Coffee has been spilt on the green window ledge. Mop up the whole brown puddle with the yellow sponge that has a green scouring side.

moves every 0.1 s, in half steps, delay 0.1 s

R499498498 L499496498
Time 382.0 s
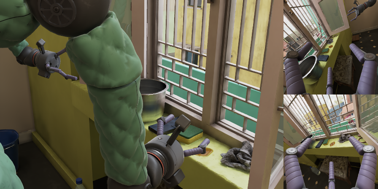C521 R527596425551507586586487450102e479508352 L434588547587507451451497413102e359515528

R499502498 L499500498
R499512498e503518501 L499512498e501518502
R499528498e501534502 L499528498e501534502
R499546498e500550500 L499546498e501552502
R499558498e503562501 L499558498e501562502
R499568498e508572502 L498568496e503572505
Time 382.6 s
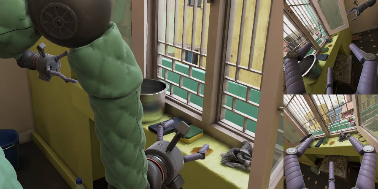C521 R527601425551507586586487450102e479513352 L434593547587507451451497413102e359519528

R499564498e507568501 L498564496e503568505
R499558498e505564502 L499558498e502562504
R498554496e503558501 L499554498e501558502
R498552496e501556502 L499552498e501558502
R499550498e501554502 L499550498e503556501
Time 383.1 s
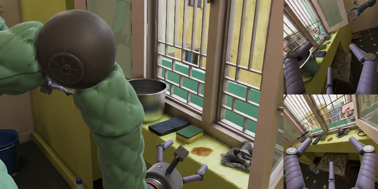C521 R527614425551507586586487450102e480526352 L434606547587507451451497413102e359532529

R499544498e501550502 L499544498e503550501
R499538498e501544502 L499538498e500544500
R499530498e494536501 L499530498e500538496
R499518498
L499504498
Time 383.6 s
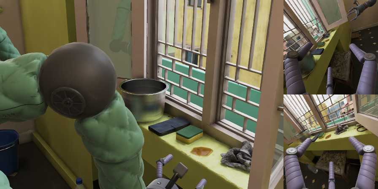C521 R527624425551507586586487450102e480536352 L434616547587507451451497413102e359543528

hold
hold
hold
hold
hold
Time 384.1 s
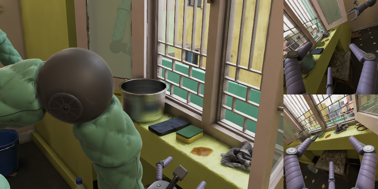C521 R527625425551507586586487450102e479537352 L434617547587507451451497413102e359544528

L519500494502492504500
L543502487505486509500
L573502480508478514500
L594504476511472519500
L609506474514470525500
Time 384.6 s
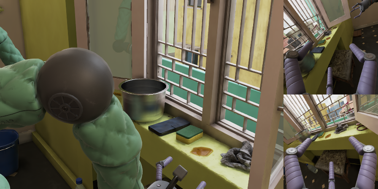C521 R526625425551507586586487450102e479537352 L441618546589511457457497410102e361541526

L617508472515468528500
L623508471517470532500
L625508470520472532500
L624506468521476534500
L624506468523478533500
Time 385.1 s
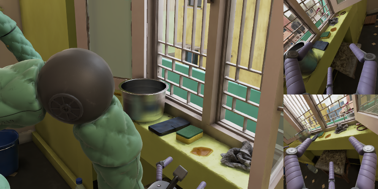C521 R527625425551507586586487450102e479537352 L466620540592533479477501403102e371530517

L624506468521478534500
L627506469521478534500
L627506469521478534500
L624506468520478532500
L613506472516480530500
